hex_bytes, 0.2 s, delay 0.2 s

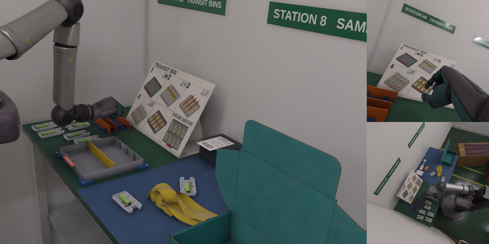R -225 531 1387, 42 66 63, 69 -68 25, 4, tips 15 33 124, 15 61 126, 6 44 74, -10 40 66, -21 39 60. Base. Camera 651, 2 37 93, 100 -5 0

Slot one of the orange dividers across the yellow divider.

800800800800800800F6F80080080080080080080080080080080080080080080063B9D2800
